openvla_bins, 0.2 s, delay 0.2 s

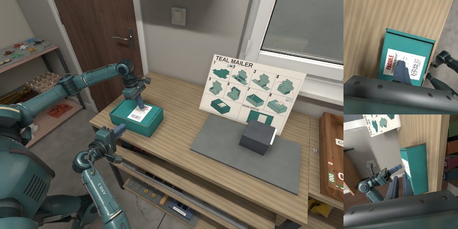R -208 59 782, 43 -49 76, -6 83 56, 12. L -149 -41 916, 25 78 57, -43 62 -65, 0. Base. Camera 701, -2 -73 -69

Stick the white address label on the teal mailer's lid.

127 129 124 128 128 128 116 128 132 131 128 128 128 1 128 128 128
